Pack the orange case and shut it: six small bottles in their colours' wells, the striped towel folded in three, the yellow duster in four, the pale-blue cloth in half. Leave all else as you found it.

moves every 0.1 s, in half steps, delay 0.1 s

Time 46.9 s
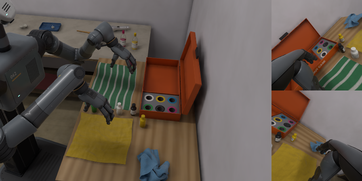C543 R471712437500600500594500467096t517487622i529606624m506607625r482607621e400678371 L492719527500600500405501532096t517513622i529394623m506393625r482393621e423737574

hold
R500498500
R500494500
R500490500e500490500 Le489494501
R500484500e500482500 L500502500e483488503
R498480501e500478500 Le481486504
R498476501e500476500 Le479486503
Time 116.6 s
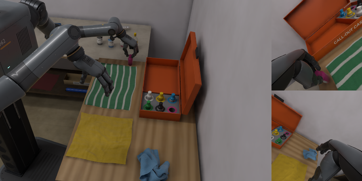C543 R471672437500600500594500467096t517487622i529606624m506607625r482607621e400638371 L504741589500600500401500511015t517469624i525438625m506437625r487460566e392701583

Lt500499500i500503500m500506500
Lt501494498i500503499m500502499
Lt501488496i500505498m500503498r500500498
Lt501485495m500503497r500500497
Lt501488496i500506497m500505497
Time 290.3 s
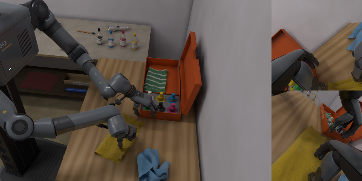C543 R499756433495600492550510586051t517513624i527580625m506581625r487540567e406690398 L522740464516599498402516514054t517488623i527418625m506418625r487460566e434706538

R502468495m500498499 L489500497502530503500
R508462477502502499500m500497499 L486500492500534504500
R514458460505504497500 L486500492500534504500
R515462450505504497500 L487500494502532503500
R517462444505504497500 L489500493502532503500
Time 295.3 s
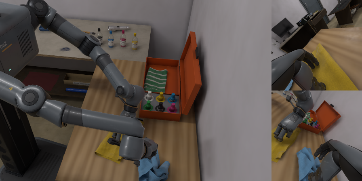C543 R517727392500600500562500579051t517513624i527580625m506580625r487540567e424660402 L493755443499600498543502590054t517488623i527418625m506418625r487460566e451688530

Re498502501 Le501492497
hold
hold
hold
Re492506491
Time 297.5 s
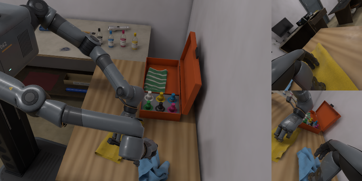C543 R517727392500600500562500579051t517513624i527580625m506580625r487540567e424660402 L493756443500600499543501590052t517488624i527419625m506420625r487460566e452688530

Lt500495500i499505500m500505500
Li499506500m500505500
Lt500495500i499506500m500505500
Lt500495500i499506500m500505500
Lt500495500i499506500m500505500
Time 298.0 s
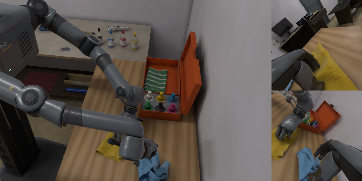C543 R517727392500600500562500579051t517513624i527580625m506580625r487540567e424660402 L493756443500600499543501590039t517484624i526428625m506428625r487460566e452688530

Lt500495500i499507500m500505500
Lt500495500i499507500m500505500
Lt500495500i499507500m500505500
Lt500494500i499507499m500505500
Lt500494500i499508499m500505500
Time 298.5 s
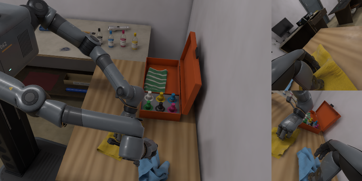C543 R517727392500600500562500579051t517513624i527580625m506580625r487540567e424660402 L493756442500600498543502590026t516479624i525437625m506436625r487460566e452688530

Lt501494500i499507500m500505500
Lt501493500i499505500m500505500
Lt501493500i499506500m500505500
Lt500493500i499507499m500506500
Lt500493500i499507499m500506500
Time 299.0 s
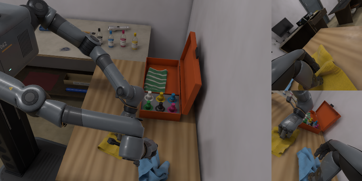C543 R517727392500600500562500579051t517513624i527580625m506580625r487540567e424660402 L493756443500600499543501590010t517471624i524446625m506444625r487460566e452688530

Lt500492499m500506499
Lt500495499i500501499
Lt501488497i500505499m500504498r500500499
Lt502481494i499509497m500507496r500500497
Lt503476491i499513495m500509494
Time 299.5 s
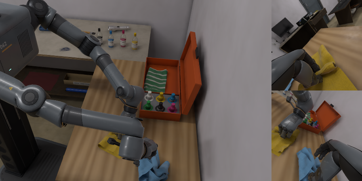C543 R517727392500600500562500579051t517513624i527580625m506580625r487540567e424660402 L493756443500600499543501590002t516468624i524449625m506449625r487460566e452688530

Lm500509495r500500497
Lt503477492r500500497
Lr500500497
Lr500500497
Lr500500497
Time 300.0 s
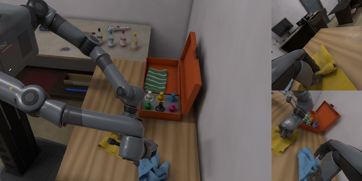C543 R517727392500600500562500579051t517513624i527580625m506580625r487540567e424660402 L493756442500600498543502590001t516467624i524450625m506450624r487460561e452688530

hold
Lr500499498
hold
Lr500499499
Lr500499499
Lr500499499
Lr500499499
Lr500499499
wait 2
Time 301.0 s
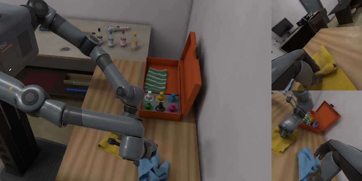C543 R517727392500600500562500579051t517513624i527580625m506580625r487540567e424660402 L493756442500600498543502590001t516467624i524450625m506450624r486457556e452688530

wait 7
L498502501
L498498501
L498490501
L500484500
L500480500
L500480500
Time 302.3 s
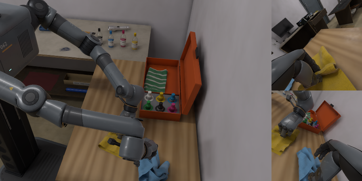C543 R517727392500600500562500579051t517513624i527580625m506580625r487540567e424660402 L493754443499600499543502590001t516467624i524450625m506450624r486457556e452687531

L500480500
L500482500
L500482500
L500482500
L500484500
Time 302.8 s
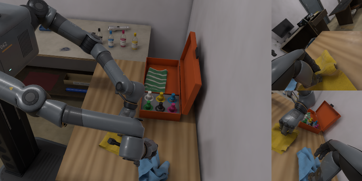C543 R517727392500600500562500579051t517513624i527580625m506580625r487540567e424660402 L493750443500600498543502590001t516467624i524450625m506450624r486457556e453686533

L499488498
L499494498
hold
hold
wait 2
L498500501
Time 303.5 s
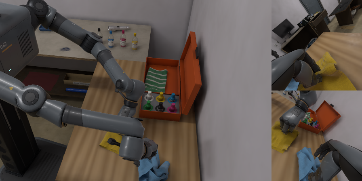C543 R517727392500600500562500579051t517513624i527580625m506580625r487540567e424660402 L493747442500600498543502590001t516467624i524450625m506450624r486457556e453686533

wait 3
L500492500
L500482500
L500472500
L498468501
L498466501
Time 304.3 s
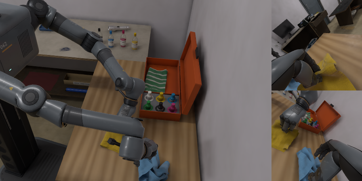C543 R517727392500600500562500579051t517513624i527580625m506580625r487540567e424660402 L493743442500600498543502590001t516467624i524450625m506450624r486457556e454685534

L500464500
L502464499
L500464500
L499464503
L498464505
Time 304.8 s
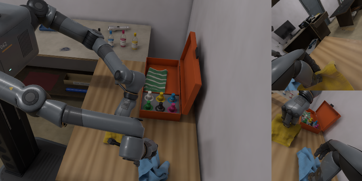C543 R517727392500600500562500579051t517513624i527580625m506580625r487540567e424660402 L493734443500600499543501590001t516467624i524450625m506450624r486457556e455682536

L497464511500494500500e506486522
Re494504494 L498464517500486500500
L498464522501480502500
L497466527501474502500
L495468528502472499500
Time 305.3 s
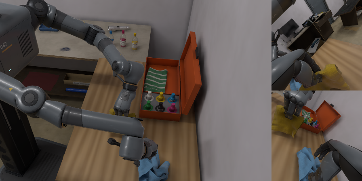C543 R517727392500600500562500579051t517513624i527580625m506580625r487540567e424660401 L493724446500600499534501594001t516467624i524450625m506450624r486457556e456680543

L497472531502474499500
L498472533502474499500
L498474538502472499500
L499480542501470502500
L502484547501468502500
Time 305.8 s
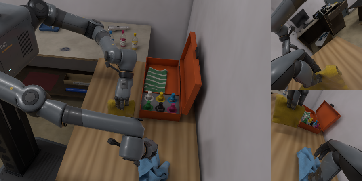C543 R517727392500600500562500579051t517513624i527580625m506580625r487540567e424660402 L492716455501600500509500600001t516467624i524450625m506450624r486457556e454679557

L505486553500466500500
L506490554500466500500
Re494504494 L506494554500466500500
L506494554500468500500
L506494554502468499500
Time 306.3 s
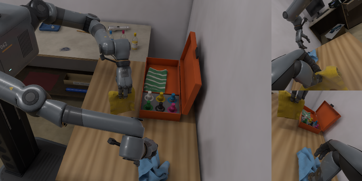C543 R517727392500600500562500579051t517513624i527580625m506580625r487540567e424660402 L493713469500600500477500597001t516467624i524450625m506450624r486457556e447678571

L506494554502466499500
L506494554500466500500
L506494552500468500500
L506494543500474500500
L503496530501482502500
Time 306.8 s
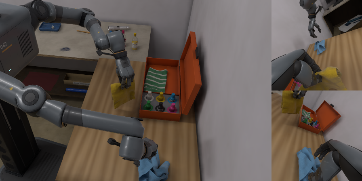C543 R517727392500600500562500579051t517513624i527580625m506580625r487540567e424660402 L495712484501600500448500585000t515467624i524450625m506450624r486457556e439676583

L500498516501490502500
hold
L500500500502500499500
Re494502494
hold
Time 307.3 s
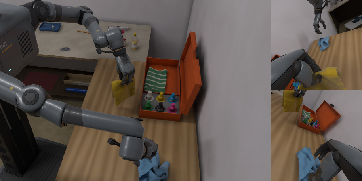C543 R517727392500600500562500579051t517513624i527580625m506580625r487540567e425660402 L495711488500600500441500580000t515467624i524450625m506450624r486457556e437675585

hold
hold
hold
hold
hold
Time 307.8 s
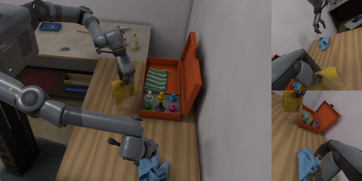C543 R517727392500600500562500579051t517513624i527580625m506580625r487540567e424660401 L495711488500600501441500581000t515467624i524450625m506450624r486457556e437675585

hold
hold
hold
hold
hold
L503500514500504500500
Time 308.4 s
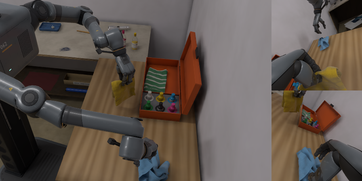C543 R517727392500600500562500579051t517513624i527580625m506580625r487540567e424660401 L495711488500600501441500581000t515467624i524450625m506450624r486457556e437675585

L509498532503510501500
L512498553504516502500
L515498567504520502500
L518500572504520502500
L518500572505520502500e482460524
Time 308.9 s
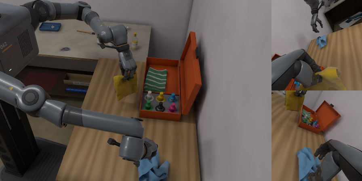C543 R517727392500600500562500579051t517513624i527580625m506580625r487540567e424660402 L498711498499600503450497587000t515467624i524450625m506450624r486457556e434670590

Re495504496 L518498572505522502500
L518498572506522503500
L518500572506522503500
L520500571506522503500
L522500571506520503500
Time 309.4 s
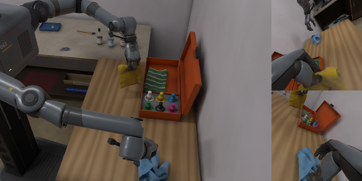C543 R517727392500600500562500579051t517513624i527580625m506580625r487540567e424660402 L503711518498600508469492595000t515467624i524450625m506450624r486457556e430662595

L523500570508518502500
L523502570510516501500
L523502570512514500500
L525502569512514500500
L525502569512516500500
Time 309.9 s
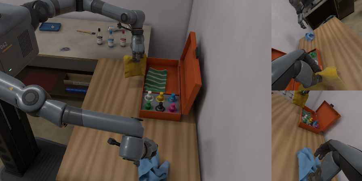C543 R517727392500600500562500579051t517513624i527580625m506580625r487540567e424660402 L509711538499599516485484598000t515467624i524450625m506450624r486457556e431660595

L525504569512516500500
L525504569512514500500
L527504568512514500500
L526504566512514500500
Re494502494 L524504567512516500500
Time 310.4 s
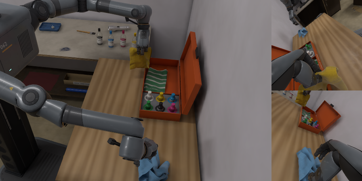C543 R517727392500600500562500579051t517513624i527580625m506580625r487540567e425660402 L516712555501597525497475597000t515467624i524450625m506450624r486457556e435660593

L526502566512514500500
L521502553510512501500
L515502538507508501500
L506502519504504500500
hold
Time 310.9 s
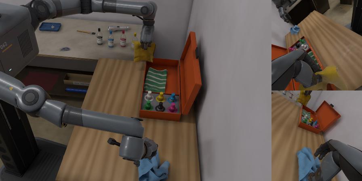C543 R517727392500600500562500579051t517513624i527580625m506580625r487540567e424660402 L523713572504594533510467594000t515467624i524450625m506450624r486457556e440660588

hold
L500498500
hold
hold
B502500500
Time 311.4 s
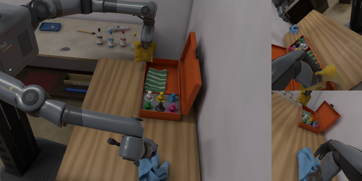C543 R517727392500600500562500579051t517513624i527580625m506580625r487540567e424660402 L523713573504594534511466593000t515467624i524450625m506450624r486457556e440660588

B511500500
B525500500
B538500500
B545500501
B544500501
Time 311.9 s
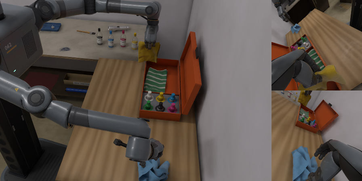C543 R522726390501600500562499579051t517513624i527580625m506580625r487540567e434660399 L529712571505594534510466593000t515467624i524450625m506450624r486457556e449660585

B536500501
B522500500
hold
hold
hold
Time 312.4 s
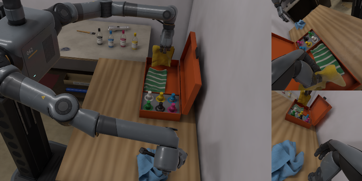C543 R544728384499600501562500579051t517513624i527580625m506580625r487540567e449660394 L550714565503594534511465593000t515467624i524450625m506450624r486457556e464660581

hold
hold
hold
hold
hold
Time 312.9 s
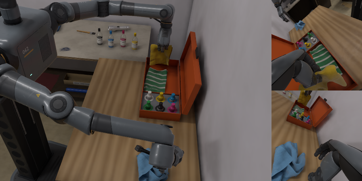C543 R540726385500600500562500579051t517513624i527580625m506580625r487540567e448660394 L546713566504594534510466593000t515467624i524450625m506450624r486457556e464660581

hold
hold
hold
hold
hold
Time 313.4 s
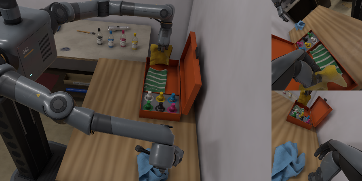C543 R541727385500600500562500579051t517513624i527580625m506580625r487540567e448660394 L547713566504594534510466593000t515467624i524450625m506450624r486457556e464660581

hold
hold
hold
hold
hold
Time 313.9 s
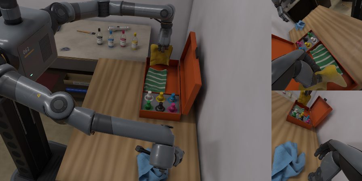C543 R541727385500600500562500579051t517513624i527580625m506580625r487540567e448660394 L547713566504594534510466593000t515467624i524450625m506450624r486457556e464660581

hold
hold
hold
hold
hold
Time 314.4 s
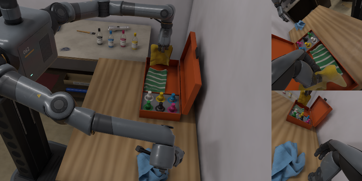C543 R541727385500600500562500579051t517513624i527580625m506580625r487540567e448660394 L547713566504594534510466593000t515467624i524450625m506450624r486457556e464660581

hold
hold
hold
hold
hold
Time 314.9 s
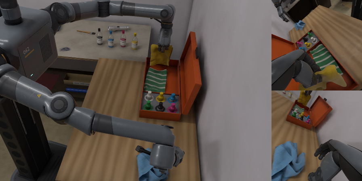C543 R541727385500600500562500579051t517513624i527580625m506580625r487540567e448660394 L547713566504594534510466593000t515467624i524450625m506450624r486457556e464660581

hold
hold
hold
hold
L501508502
